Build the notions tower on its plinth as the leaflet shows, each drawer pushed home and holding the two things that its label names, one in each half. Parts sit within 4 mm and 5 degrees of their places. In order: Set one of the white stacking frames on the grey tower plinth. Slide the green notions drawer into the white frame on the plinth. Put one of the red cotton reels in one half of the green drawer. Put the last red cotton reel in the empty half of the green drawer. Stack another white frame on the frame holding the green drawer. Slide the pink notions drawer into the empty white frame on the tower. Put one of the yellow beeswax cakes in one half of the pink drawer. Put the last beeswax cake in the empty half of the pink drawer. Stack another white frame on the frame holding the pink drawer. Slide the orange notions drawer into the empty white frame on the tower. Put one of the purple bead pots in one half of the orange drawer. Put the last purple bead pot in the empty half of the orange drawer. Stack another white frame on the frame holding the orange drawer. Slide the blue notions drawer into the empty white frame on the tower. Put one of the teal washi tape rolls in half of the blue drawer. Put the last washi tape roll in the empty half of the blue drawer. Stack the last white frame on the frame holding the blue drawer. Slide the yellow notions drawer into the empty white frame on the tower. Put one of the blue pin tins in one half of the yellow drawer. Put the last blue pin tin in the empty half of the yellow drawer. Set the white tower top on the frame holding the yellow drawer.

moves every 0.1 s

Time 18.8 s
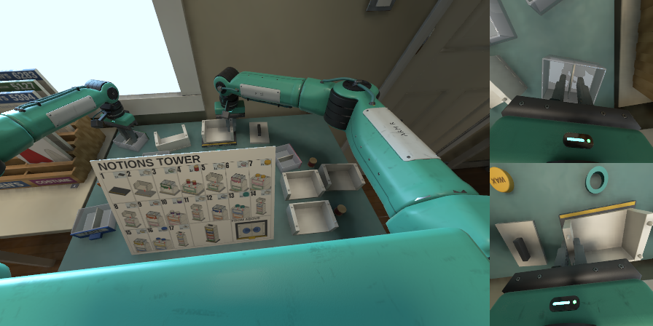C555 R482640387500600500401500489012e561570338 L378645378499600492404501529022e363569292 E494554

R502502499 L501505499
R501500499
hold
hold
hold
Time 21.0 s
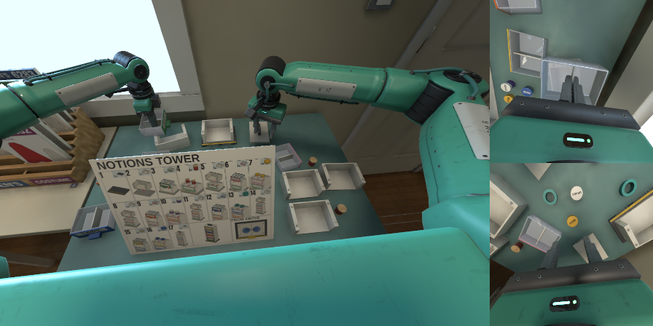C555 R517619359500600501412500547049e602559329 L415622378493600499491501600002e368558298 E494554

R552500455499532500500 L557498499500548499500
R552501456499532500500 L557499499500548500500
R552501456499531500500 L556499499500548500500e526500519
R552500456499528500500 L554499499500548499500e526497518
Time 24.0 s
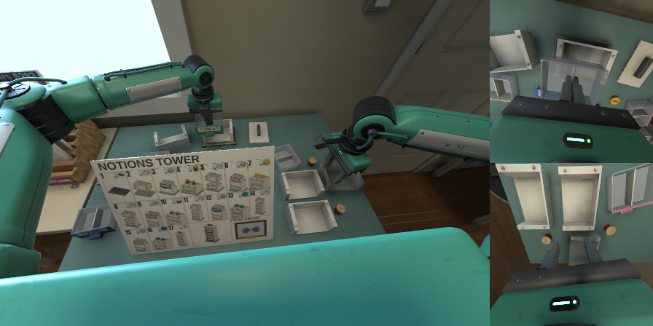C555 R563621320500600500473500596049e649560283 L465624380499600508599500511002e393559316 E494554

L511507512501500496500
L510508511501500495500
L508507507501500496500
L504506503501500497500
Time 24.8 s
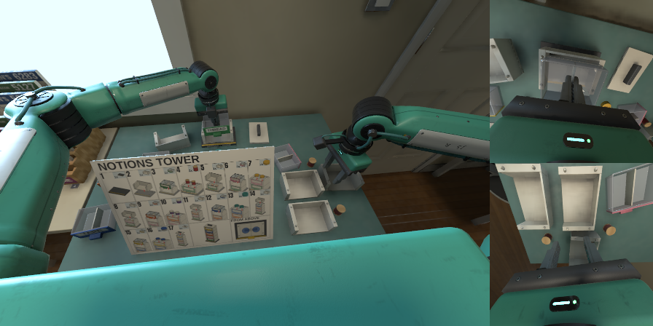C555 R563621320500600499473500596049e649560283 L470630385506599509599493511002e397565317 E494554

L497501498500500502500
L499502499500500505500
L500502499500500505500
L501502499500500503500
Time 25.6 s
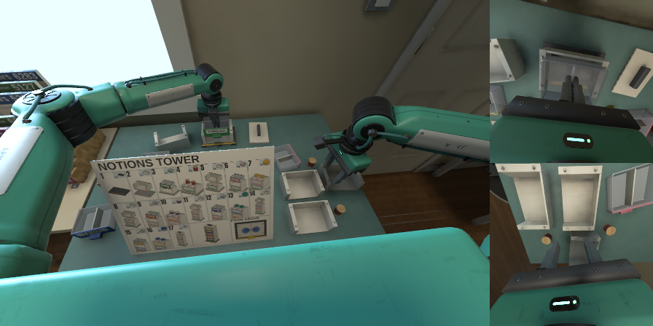C555 R563621320500600499473500596049e649560283 L469631385499600509599500511002e400564318 E494554

L499503499
L499508499
L500512500
L500514500
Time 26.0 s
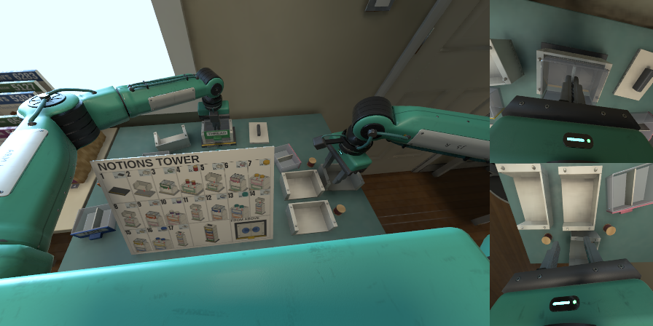C555 R563621320500600499473500596049e649560283 L469635385499600509599500511002e401566318 E494554

L500514499
L499511499
L499506500
L499503501e503500501
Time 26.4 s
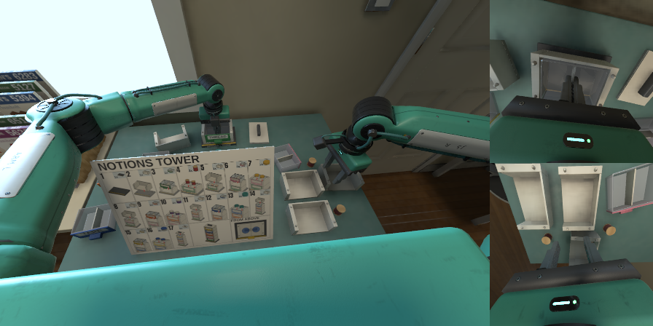C555 R563620320500600499473500596049e649560283 L469640386499600509599500511002e401569318 E494554

L499501501
hold
hold
hold
L499499499500500500514
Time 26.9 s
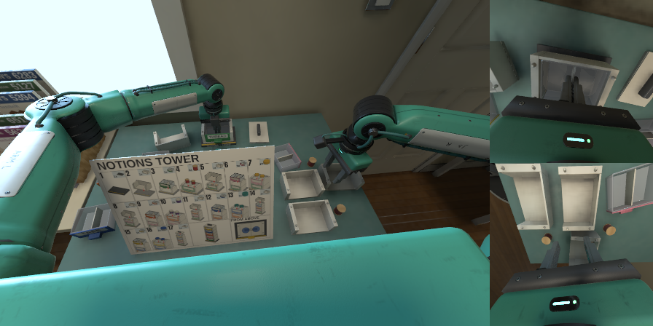C555 R563620320500600499473500596049e649560283 L469640386499600509599500511002e402568319 E494554

hold
hold
hold
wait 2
R501500496500499501500 L500493499
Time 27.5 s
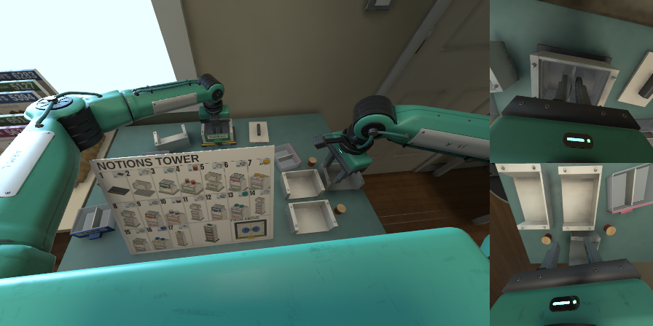C555 R563620320500600499473500596049e649560283 L469640386499600509599500510016e402568319 E494554

R504502491500497502500 L499485499
R510509481499493505500 L498470498
R514518472497490507500 L495458495500499500514
R517525468497488509500 L485457486499498499500e481479494
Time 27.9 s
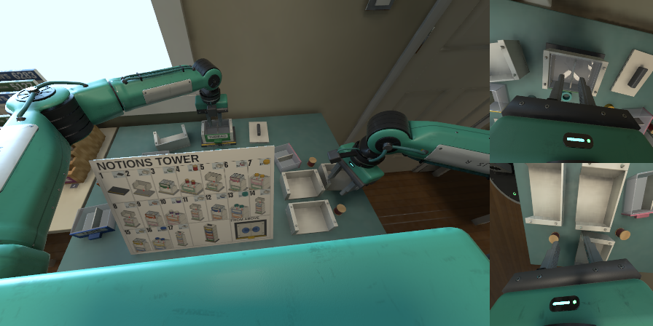C555 R568626311491600496462500592049e654560272 L468626385499600509599500511030e399563318 E494554

R517528468497488509500 L472464478499496499500e469480488
R513523474497491506500 L459477472498494500500e459487481
R508517482497494504500 L449489469497493500500e454496475
R504510490498496502500 L443497473497491499500e454498471
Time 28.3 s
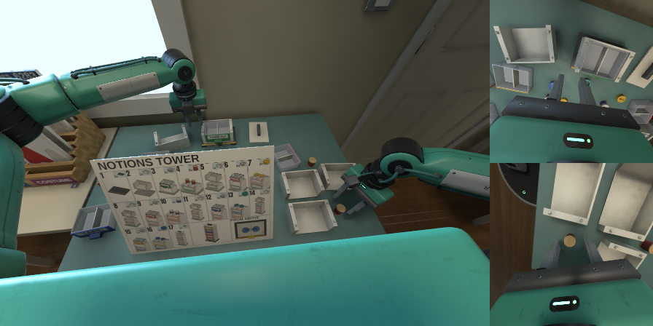C555 R574636302483598490450500587049e658559256 L449618373499600506598499521030e382556310 E494554

R502504495499498501500 L441500479497490499500
L441501488497491499500
L441504496497493499500
L445512502497494500500e480505481
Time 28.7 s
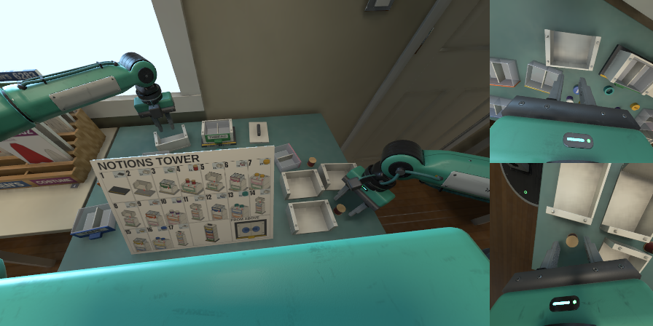C555 R575637301482598489449500586049e658559255 L426618369501600502595499532030e365557297 E494554

L452518505498495500500e488507488
L464518506499496500500e494507494
L475516505
L486511502500499500500
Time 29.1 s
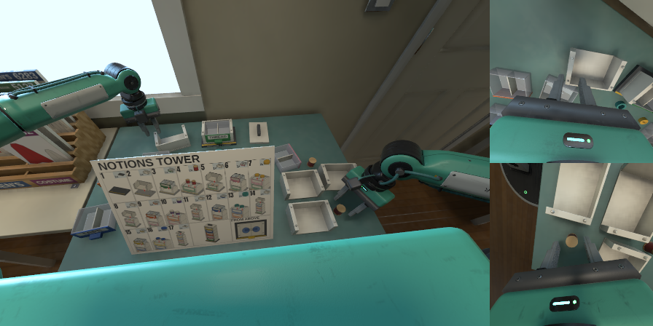C555 R575637301482598489449500586049e658559255 L409627372501600500593499538030e361560292 E494554

L494505500
L498500500
hold
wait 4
R501499499 L501499499
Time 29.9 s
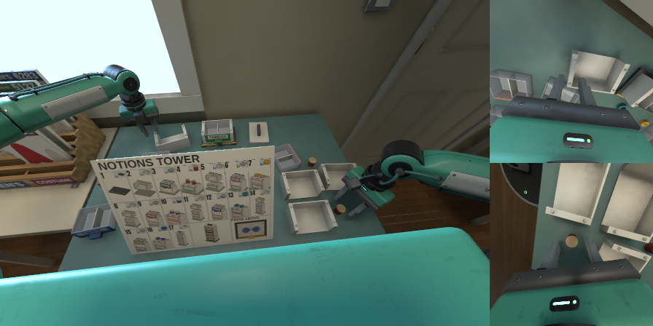C555 R575637301482598489449500586049e658559255 L408628372501600500593499538030e361561292 E494554

hold
hold
hold
R500504499
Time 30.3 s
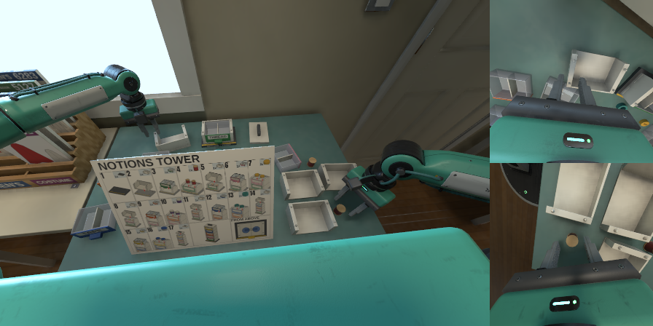C555 R575637301482598489449500586049e658559255 L409628372501600500593499538030e361561292 E494554

R501509500501500500500
R502514500
R501517499
R500517499
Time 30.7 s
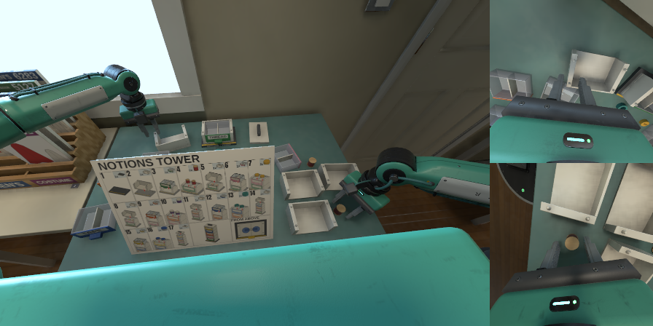C555 R575644301482598490449500586049e658560256 L409628372501600500593499538030e361561292 E494554

R500515500501500499500
R500510499
R500504499
hold
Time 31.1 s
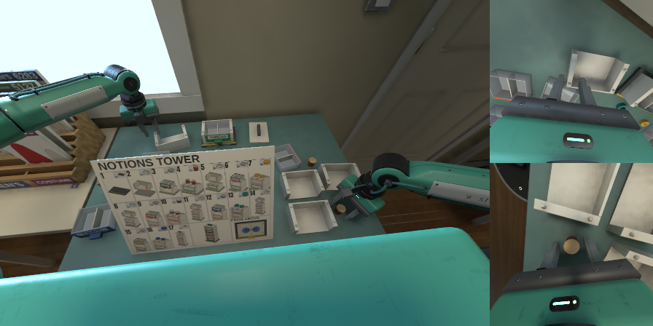C555 R576648301483598491449499586049e658561258 L409628372501600500593499538030e361561292 E494554

hold
R500499499500500500475
hold
hold
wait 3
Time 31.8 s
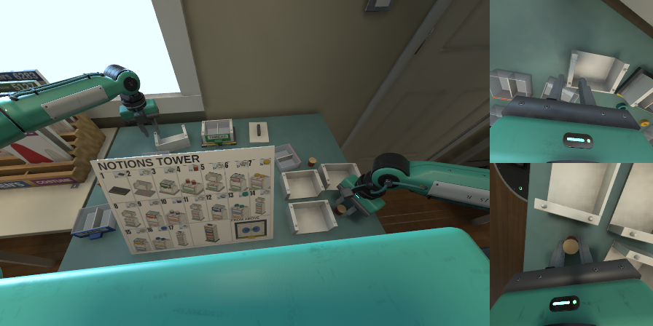C555 R576648301483598490449500586027e658561258 L409628372501600500593499538030e361561292 E494554

R499494500
R497485503
R489469511
R481455521500501500500
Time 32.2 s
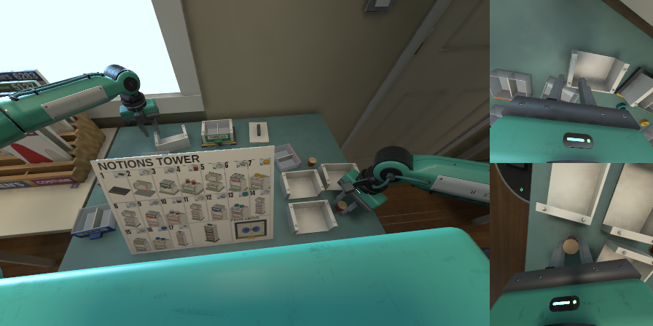C555 R573641304483598491449499586027e657560259 L409628372501600500593499538030e361561292 E494554

R472453533500502500500
R464458542500503500500e483500558
R458470547500505500500e473498568
R456481549500507500500
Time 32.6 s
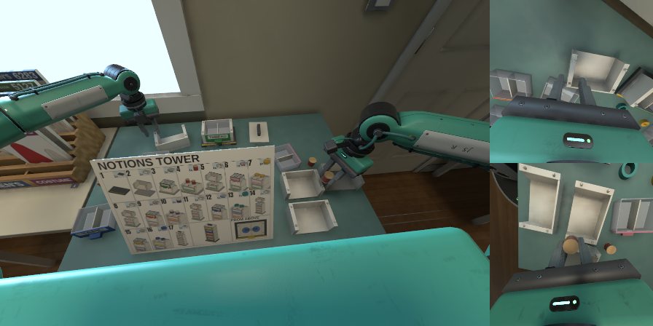C555 R561624319483598491453500588027e650560282 L409628372501600500593499538030e361561292 E494554

R455491548500508501500
R455497546501508501500
R453499544501508500500e457502553
R451500543501509500500e455500549
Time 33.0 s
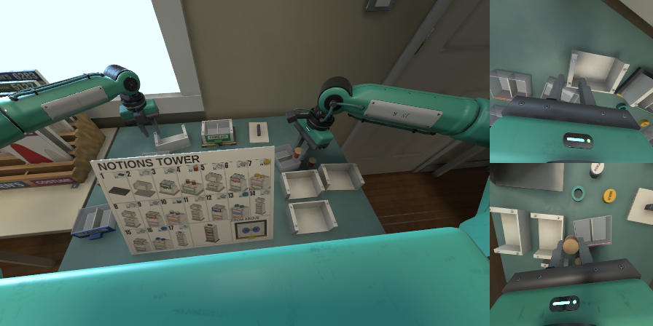C555 R541621340482598492463500593027e633562307 L409628372501600500593499538030e361561292 E494554

R450500541501509500500
R449499539501508501500
R448499538501508501500
R447500536501507500500
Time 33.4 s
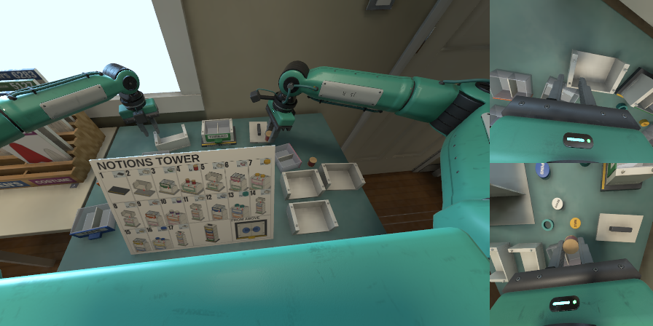C555 R515620360481598495477500597027e611561324 L409627372501600500593499538030e361560291 E494554

R445501534501506500500
R444500533501506501500
R444501531501505501500e438501521
R445502529501504500500e438499516
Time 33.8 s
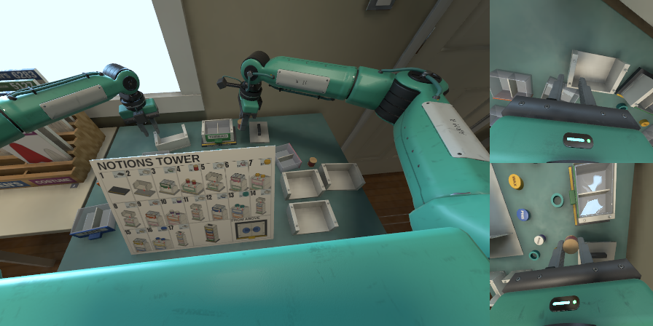C555 R494620372480598496485501599027e586562335 L409627372501600500593499538030e361560291 E494554

R449505525
R456508522501502500500
R468509517
R479509511
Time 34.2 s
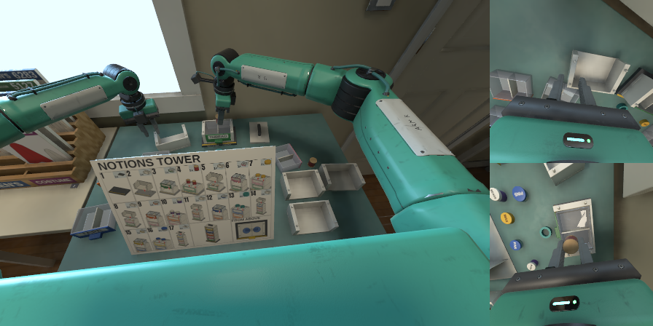C555 R471623383481598497488501599027e563563338 L409628372501600500593499538030e361561291 E494554

R490506506
R497502503
hold
R501500499
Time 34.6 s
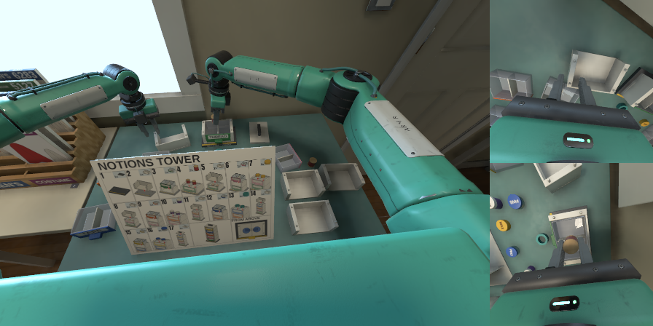C555 R467625385481598498489500599027e558564338 L409628372501600500593499538030e361561291 E494554

hold
hold
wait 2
R502499499
R503499499
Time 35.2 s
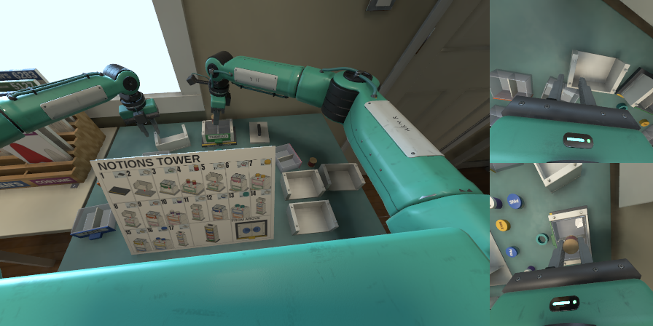C555 R467625385481598498488500599027e558564338 L409628372501600500593499538030e361561291 E494554

hold
hold
hold
R498499499
R494500498
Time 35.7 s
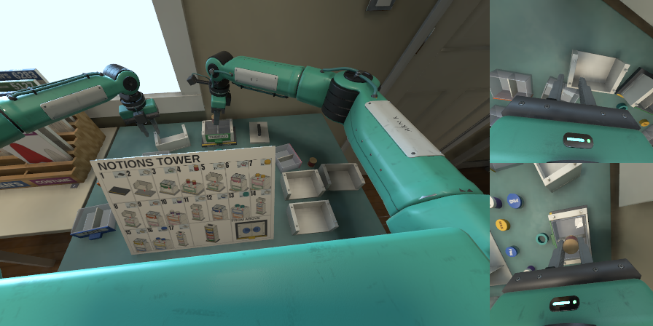C555 R467626385481598498489500599027e558564338 L409628372501600500593499538030e361561291 E494554

R491502497500500501500
R490504497
R492507498
R495511499
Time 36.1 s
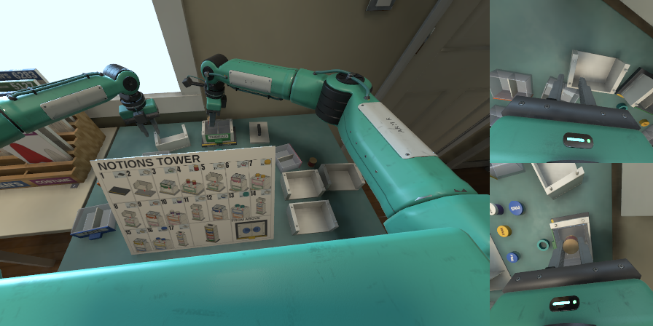C555 R463628384480598497488500599027e554566338 L409628372501600500593499538030e361561291 E494554

R499516499
R500518498
R501518499
R501517499
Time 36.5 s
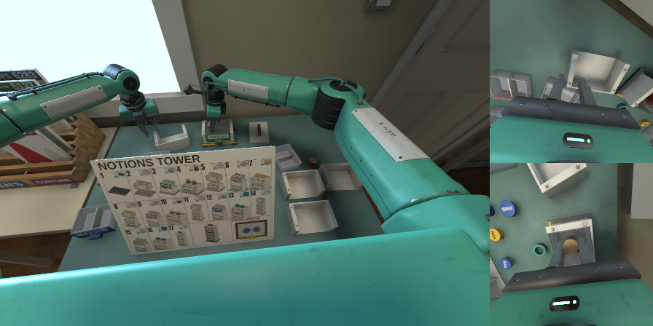C555 R462636384480598497488500599027e553570337 L409628372501600500593499538030e361561291 E494554

R501513499
R501509499
R501506499
R501503499
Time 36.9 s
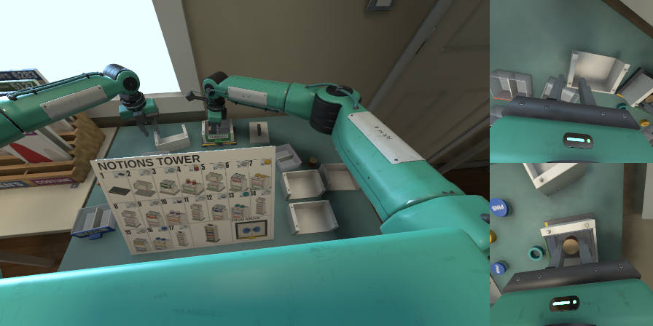C555 R462641384480598497488500599027e552573337 L409628372501600500593499538030e361561291 E494554

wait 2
R501499499
hold
R501499499500500500510
R501499499500500500506
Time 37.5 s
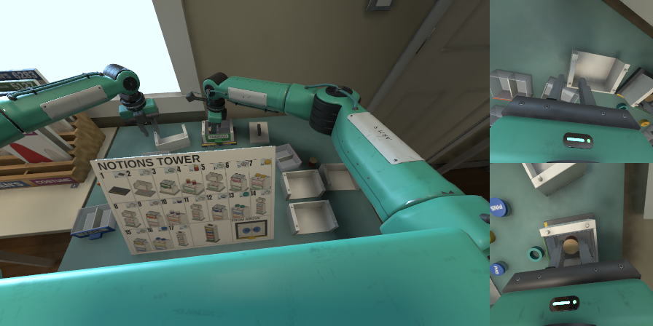C555 R462641384480598497489500599027e552573337 L409628372501600500593499538030e361561291 E494554

hold
hold
hold
hold
R501493499
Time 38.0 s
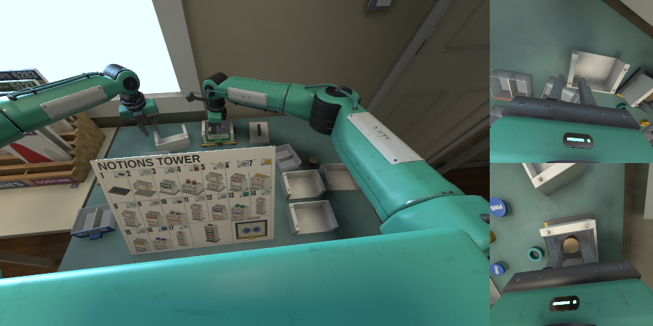C555 R462641384480598497488500599033e552573337 L409628372501600500593499538030e361561291 E494554

R501485499
R503471498
R506458497500501500515
R517449493500502500500
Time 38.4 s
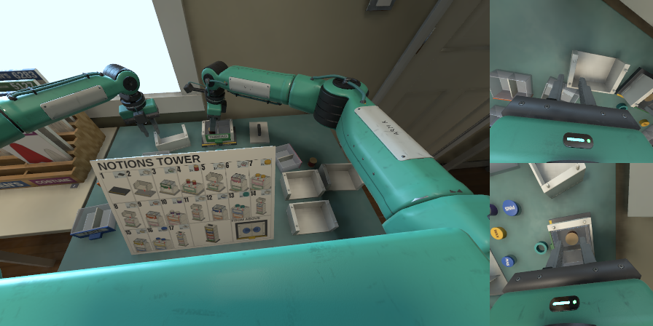C555 R463630384480598498489500599043e555567338 L409628372501600500593499538030e361561291 E494554

R529450488500503499500
R544460484500506498500
R554472480499509497500
R560484479499511497500
